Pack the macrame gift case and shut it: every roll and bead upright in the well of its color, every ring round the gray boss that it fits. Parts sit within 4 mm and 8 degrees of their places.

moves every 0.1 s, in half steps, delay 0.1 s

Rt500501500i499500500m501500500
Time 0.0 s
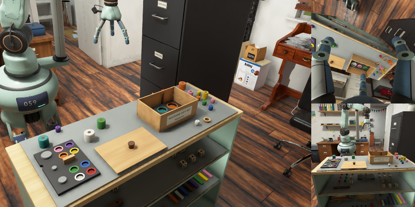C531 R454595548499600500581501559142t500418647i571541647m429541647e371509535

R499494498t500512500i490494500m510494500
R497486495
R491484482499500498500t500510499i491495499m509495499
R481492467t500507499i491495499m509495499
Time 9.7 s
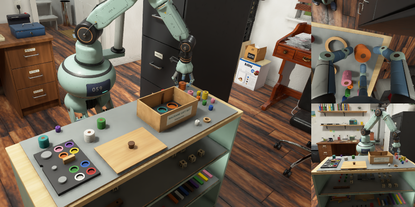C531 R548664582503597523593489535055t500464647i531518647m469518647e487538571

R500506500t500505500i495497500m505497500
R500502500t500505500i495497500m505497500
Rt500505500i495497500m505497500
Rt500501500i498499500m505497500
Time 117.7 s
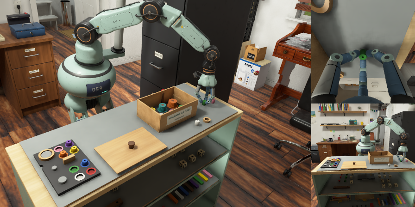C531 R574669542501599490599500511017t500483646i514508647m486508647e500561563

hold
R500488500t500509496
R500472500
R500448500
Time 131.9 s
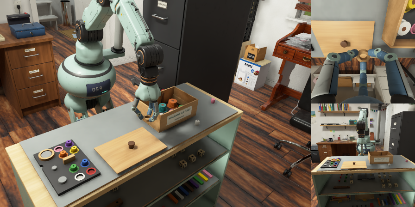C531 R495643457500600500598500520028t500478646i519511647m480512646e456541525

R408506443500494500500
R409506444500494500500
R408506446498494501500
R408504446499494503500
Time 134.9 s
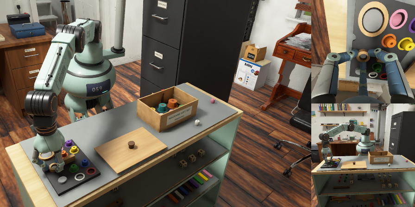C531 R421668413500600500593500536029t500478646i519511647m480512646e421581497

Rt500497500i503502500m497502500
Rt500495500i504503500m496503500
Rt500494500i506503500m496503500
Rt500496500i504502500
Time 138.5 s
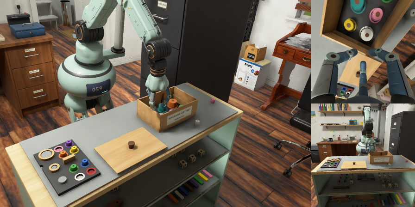C531 R510643486503600509560505420033t500476647i521512647m479512647e461533536

R504500502
hold
hold
R507500507500504500500
R520500516500510500500
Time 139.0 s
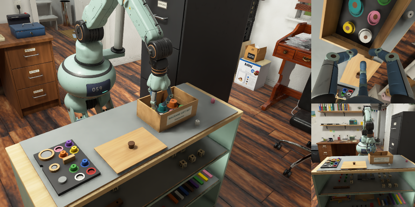C531 R511643486503600509559505420033t500476647i521512647m479512647e461534536

R536498529502516499500
R551498541502522499500
R564496554501528497500
R572496560501532497500
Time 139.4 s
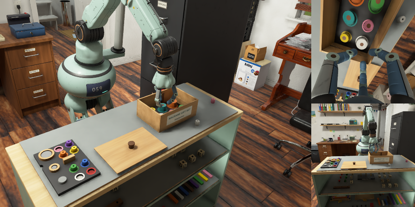C531 R519643493505599509548505412033t500476647i521512647m479512647e465533540

R577496564503534498500
R580496565503536498500
R580494565502536496500
R578496566502534496500
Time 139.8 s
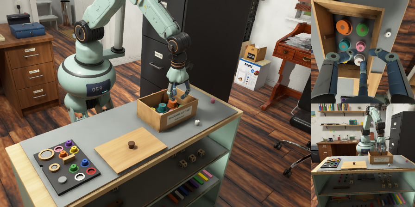C531 R534642505508599508527506404033t500476647i521512647m479512647e470534545

R577498564502532496500
R580500565502532496500
R577502564502532496500
R577506564503532498500
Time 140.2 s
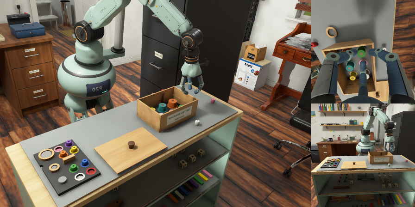C531 R554642521512599506499507400033t500476647i521512647m479512647e479537552

R577508564502530499500
R578514566501530497500
R576522563500528496500
R575530561501528497500
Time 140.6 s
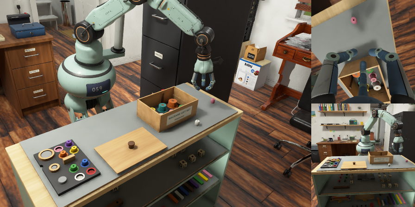C531 R571644535514599504476507403033t500476647i521512647m479512647e489545559

R569544555501526497500
R559556547501524497500
R540556532501520497500
R522552519501514497500
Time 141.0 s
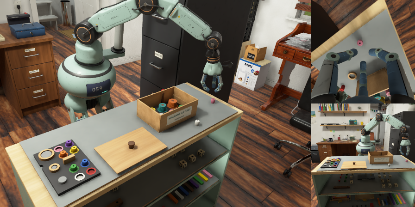C531 R585654547516599501459508409033t500476647i521512647m479512647e498557563

R507538507501510497500
R504524502
R500512500
hold
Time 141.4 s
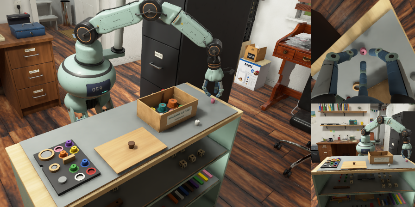C531 R587662548517599501453509412033t500476647i521512647m479512647e500560564

hold
hold
hold
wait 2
R500514500
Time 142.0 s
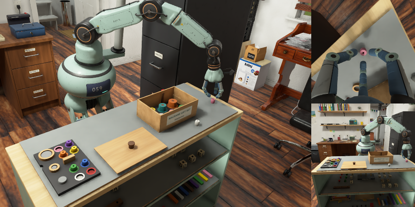C531 R586662548517599501453509412033t500476647i521512647m479512647e500560564

R499526498500502500500
R499532498
R500530500t500505500i496497500m505497500
R500520500
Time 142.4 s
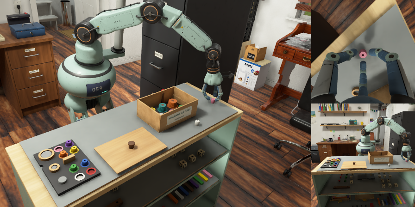C531 R586668548517599501453509412031t500477647i520512647m480512647e501563563

R500508500t500505500i496497500
Rt500505500i495498500m505497500
Rt500505500i495498500m505497500
Rt500505500i495498500m505497500
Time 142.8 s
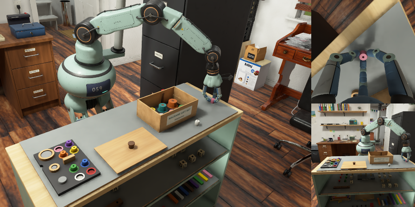C531 R586669548517599500453509412020t500483647i516509647m485509647e501564563

Rt500502499i496498498m504498498
Rt500506497i492495495m508495495
Rt500509495i487492492m513493492
Rt500510495
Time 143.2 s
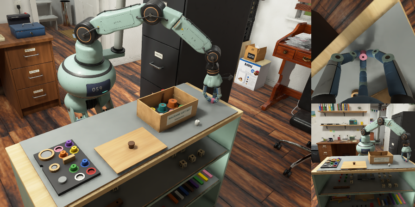C531 R586669548517599500453509412017t500483647i515508646m486508647e501564563

hold
hold
R500488500
R497470499
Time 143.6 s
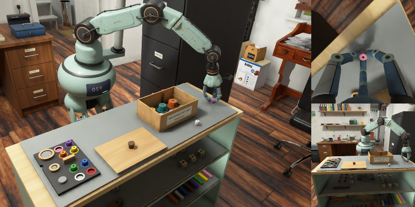C531 R586668548517599500452509412017t500484646i515508646m486508647e501563563

R490448495
R480432487
R461424473500502500500
R440430463
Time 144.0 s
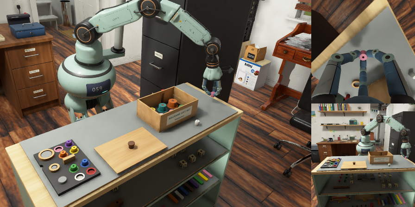C531 R582655545518598500452509413017t500484646i515508646m486508647e495552562

R426440452500502500500
R417452446
R414464444501502502500
R411474443
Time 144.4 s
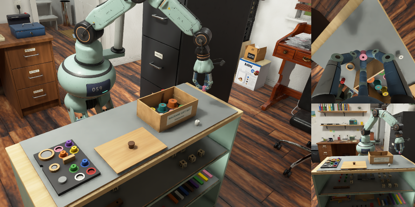C531 R564644534518598500451509413017t500484646i515508646m486508647e482537558

R411482443498504501500
R408486443
R407490441499502503500
R409494440501502502500
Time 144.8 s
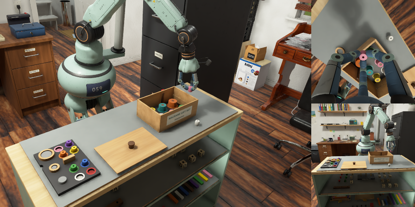C531 R544640521518598499449509414017t500484646i515508646m486508647e470528554

R411496441501504502500
R409498440
R408502443498502501500
R408504443498502501500
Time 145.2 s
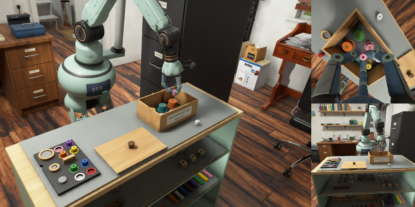C531 R525640508518598499447509415017t500484646i515508646m486508647e460524551

R409504440499504503500
R409506440
R409504440500502500500
R408504443500504500500
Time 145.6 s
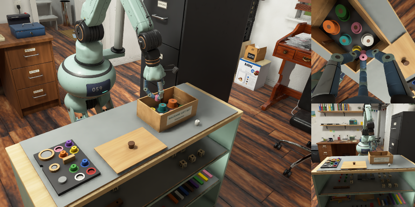C531 R505641496518598499446509416017t500484646i515508646m486508647e451522547

R407506441
R408506443499502503500
R410506442498502501500
R407506441498504501500
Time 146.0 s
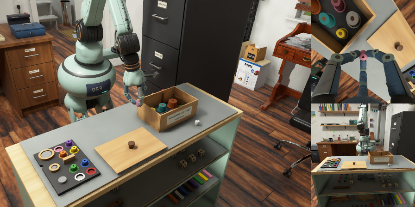C531 R485642483518598499444509418017t500484646i515508646m486508647e444522542

R407504441
R409504440
R409506440499504503500i488493494m511492494
R408506443
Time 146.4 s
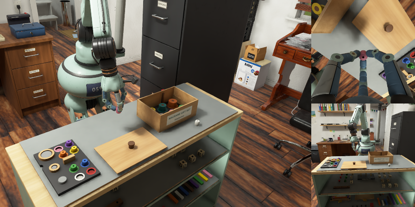C531 R465643470518598498442509419017t500484646i515508646m486508647e438524535

R410504442498502501500
R407506441500502500500
R410508442500504500500
R410510442
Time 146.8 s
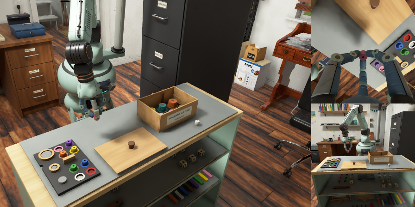C531 R445644457518598498440510420017t500484646i515508646m486508647e430529527

R411516443498502501500
R411522443
R415532446499502503500
R424544452
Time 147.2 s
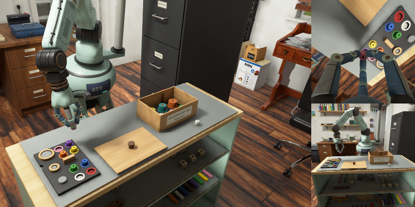C531 R425649445517598498439509421017t500484646i515508646m486508647e421537518

R446550464498502501500
R466550477
R482540488i489492494m512493493
R492528495500502500500
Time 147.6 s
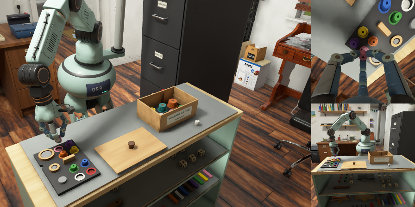C531 R416659439517598498439509421017t500484646i515508646m486508647e416546511

hold
R501504502
hold
hold
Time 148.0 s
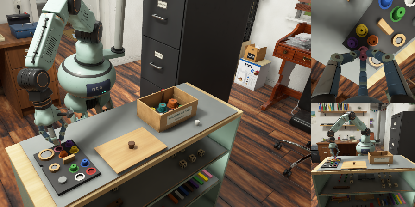C531 R416661439517598498438509422017t500483646i515508646m486508646e416547510

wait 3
R499506498501500502500
R499514498502500503500
R502522499502500503500
R502524499502500503500
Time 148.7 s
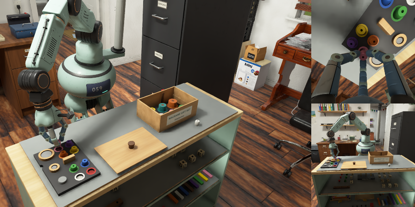C531 R416663439516599499438509422017t500483646i515508646m486508646e417549509

R500522500
R499516498t500507497i491495496m508495496
R499508498t500503499i497498499m503498499
R500504500t500499500i501500500m499501500
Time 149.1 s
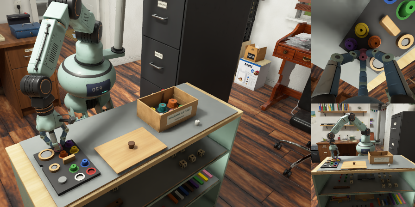C531 R416667439515599500438509422017t500483647i515508647m486508646e417552508

Rt500497500i503501500m497501500
Rt500495500i504502500m496502500
hold
hold
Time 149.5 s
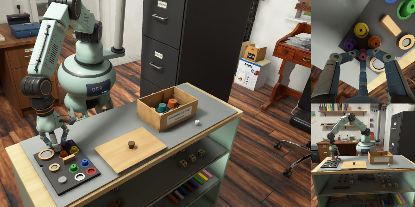C531 R416668439515599499438509422025t500479647i518510647m483510647e417552507

hold
Rm499501500
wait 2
R500486500
R500470500
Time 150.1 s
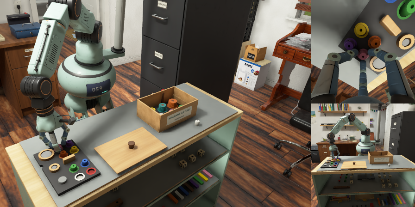C531 R416667439515599499438509422028t500478647i520510647m481511647e417551508

R507452503i500501500
R517440508500498500500t500498500i502502500m498501500
R542436518
R568442528501498502500
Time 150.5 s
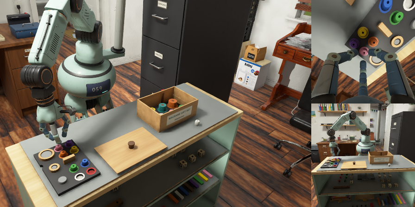C531 R421655441515599499439508422031t500476647i521512647m480512647e419543513

R586456533500496504500
R595468536
R599478538501498502500
R599484538501496502500
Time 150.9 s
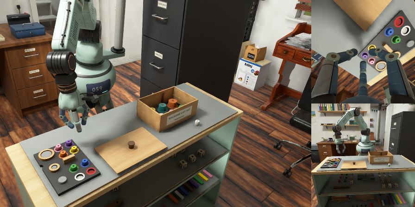C531 R440647449512599499440507420033t500476647i522512647m479512647e429535521

R602490539501496502500
R603494541501496502500
R599494538501496502500
R602494539501496502500
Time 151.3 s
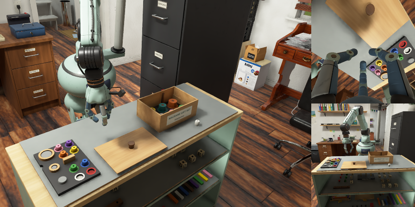C531 R462645457510600500442506418033t500476647i522512647m479512647e439532526

R602496539
R602496539499498503500
R602494539499496503500
R603494541501496502500
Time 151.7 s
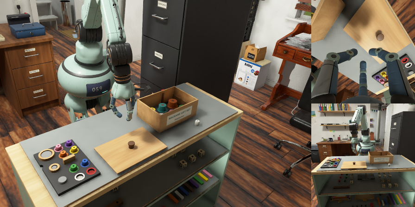C531 R484644466507600500444504417033t500476647i522512647m479512647e449532531

R603496541501496502500
R602496539499496503500
R600496540499496503500
R602498539501496502500
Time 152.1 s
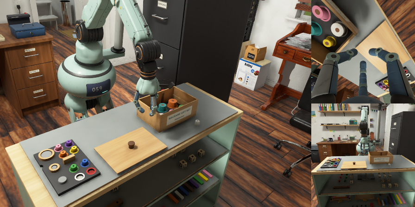C531 R504643473505600500446503416033t500476647i522512647m479512647e456533533

R599500538501496502500
R602504539
R602506539498496501500
R600512540499496503500
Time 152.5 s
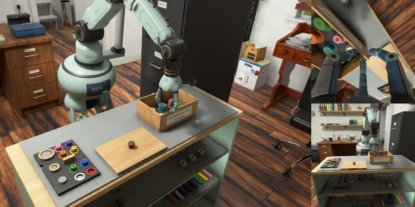C531 R528644483503600500449501414033t500476647i522512647m479512647e470541536

R599520538501498502500
R598528537500498500500
R589542535500496500500
R580554532
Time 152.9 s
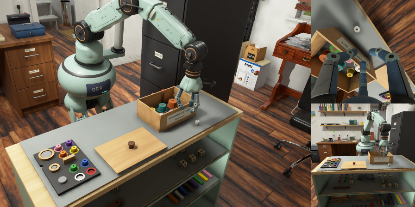C531 R549650491501600500451501413033t500476647i522512647m479512647e483554538

R556560521498498501500
R534556512498498501500
R515544505
R506526501
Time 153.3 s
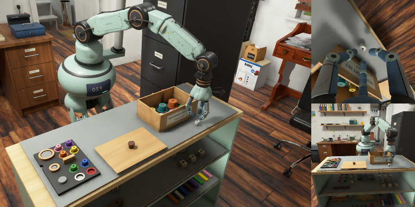C531 R557661494500600500452500412033t500476647i522512647m479512647e489564538

R500512500
hold
hold
hold
hold
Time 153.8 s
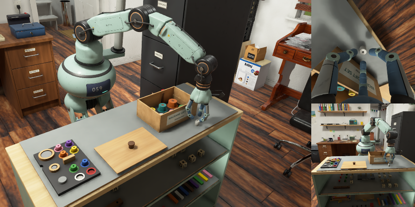C531 R558663494500600500452500412033t500476647i522512647m479512647e490566538

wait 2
R503510501
R503520501
R503526501
R500524500t500506500i495497500m505497500
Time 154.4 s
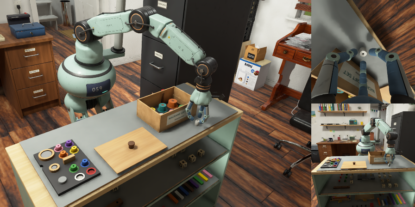C531 R558666494500600500452500412033t500476647i522512647m479512647e490568538

R500516500
R500508500t500506500i495497500m505497500
Rt500506500i494497500m505497500
R500502500t500506500i494497500m505497500
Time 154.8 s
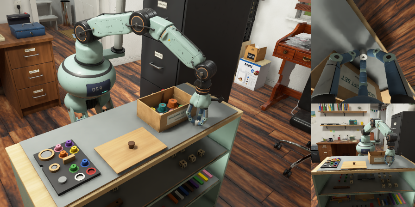C531 R558669494500600500452500412020t500483647i516509647m484509647e491570538

Rt500501499i498499499m503498499
Rt500504498i494497497m506497497
Rt500508496i489494494m510494494
Rt500511494i486492492m513493492
Rt500511495
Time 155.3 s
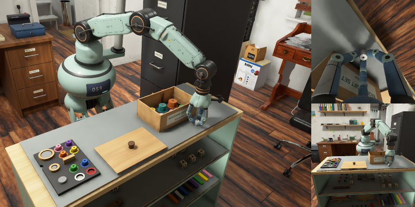C531 R558669494500600500452500412017t500484647i515509647m486508647e491570538

Rt500510495m512493493
hold
hold
R499488498
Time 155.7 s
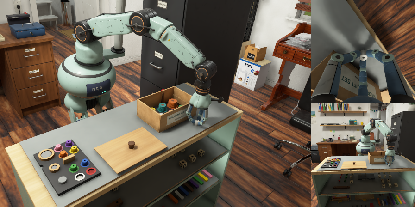C531 R558669494500600500452500412017t500484646i515509647m486508646e491570538

R495476496
R482466488
R468460476
R451462461
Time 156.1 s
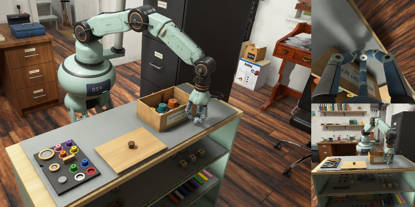C531 R554662492500600500452500412017t500484646i515509647m486508646e488564537

R433468448
R425474444
R424478442501500502500
R424480442
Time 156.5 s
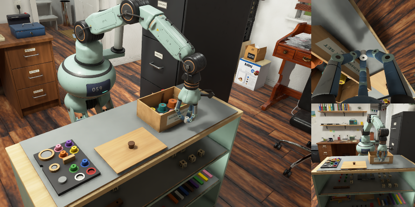C531 R539656480500600500452500412017t500484646i515509647m486508646e479556532

R424480442
R424480442
R426484445
R439488454
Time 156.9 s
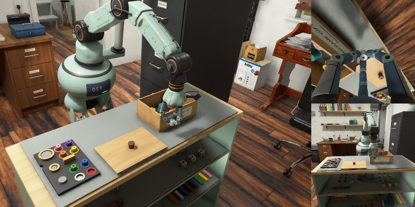C531 R523652467500600500452500412017t500484646i515509647m486508646e471552527

R449496462
R468508476
R484514486
R495510496
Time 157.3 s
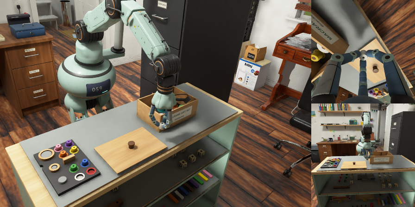C531 R515653461500600500452500412017t500484646i515509647m486508646e467552524

R499504498
Ri487491493m512494494
R500500500
hold
